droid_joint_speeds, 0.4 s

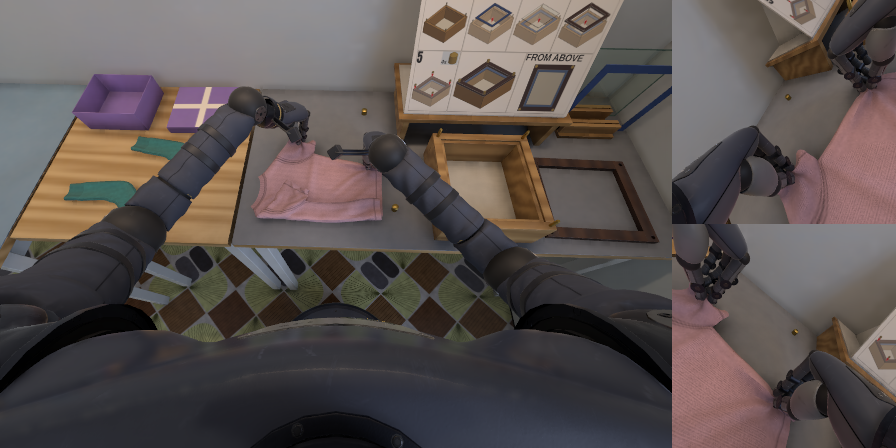R joints 26 18 -45 98 1 -75 49, 559 -88 809, 7 0 -100, 100 -3 7, 0, tips 15 38 126, 22 50 126, 4 49 126, -13 47 122, -28 49 109. L joints 39 23 -44 81 41 -57 -4, 628 98 829, 8 0 -100, -79 62 -6, 0, tips 15 -39 126, 21 -51 126, 3 -51 126, -12 -47 121, -27 -49 110. Torso joints 721. Base. Head 0 66. Camera 110 0 1409, 41 0 -91, 0 -100 0

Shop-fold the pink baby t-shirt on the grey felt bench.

[-0.11, 0.07, -0.08, 0.14, -0.26, 0.11, 0.17, 1.00, 0.000, 0.000, 0.000, 0.000, 0.000, 0.000, 0.000, 0.000, 0.000, 0.000, 0.000, 0.000, 0.000, 0.000, 0.000, -0.21, 0.18, 0.04, 0.52, -0.23, -0.02, 0.23, 1.00, 0.000, 0.000, 0.000, 0.000, 0.000, 0.000, 0.000, 0.000, 0.000, 0.000, 0.000, 0.000, 0.000, 0.000, 0.000, 0.002, 0.000, 0.000, 0.000, 0.00, 0.00]
